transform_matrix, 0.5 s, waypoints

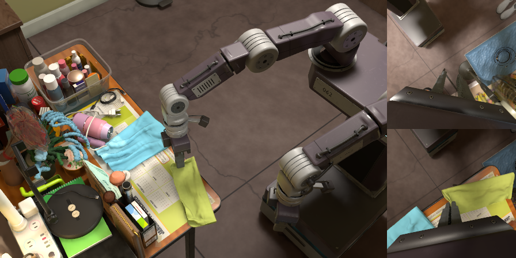R 590 -291 742, 7 14 -99, 40 90 15, 3. L 551 60 863, 0 0 -100, 77 64 0, 30. Camera 1012 257 1905, -38 -43 -82, -76 65 0
right matrix: -0.916 0.397 0.067 0.590 0.402 0.905 0.139 -0.291 -0.006 0.154 -0.988 0.742; gripper: 0.003
left matrix: -0.642 0.767 0.000 0.551 0.767 0.642 0.000 0.060 0.001 0.000 -1.000 0.863; gripper: 0.030

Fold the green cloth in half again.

right matrix: -0.915 0.398 0.069 0.596 0.403 0.911 0.093 -0.276 -0.026 0.113 -0.993 0.812; gripper: 0.001
left matrix: -0.642 0.767 0.000 0.550 0.767 0.642 0.000 0.061 0.000 0.000 -1.000 0.863
